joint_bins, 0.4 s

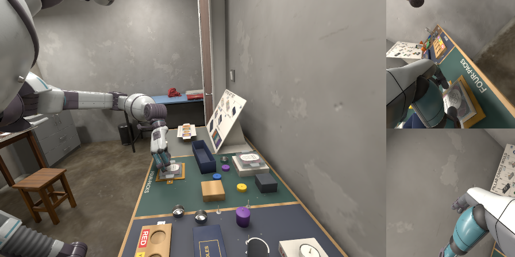R joints 97 57 -31 132 -147 89 -30, 712 -262 559, 85 52 -5, 50 -84 -21, 119, tips 21 -14 152, 30 130 154, 6 130 155. L joints 95 58 -78 121 90 -50 -48, 599 94 33, 28 -8 -96, 17 99 -3, 30, tips 24 -23 134, 24 -93 136, 8 -54 93. Torso joints 419. Camera 609 -574 438, 16 93 -34, 98 -20 -8

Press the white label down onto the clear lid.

128 128 128 128 128 128 128 255 128 128 128 128 128 128 128 128 128 128 127 128 127 127 128 128 59 128 125 127 128 130 127 128 128 128 128
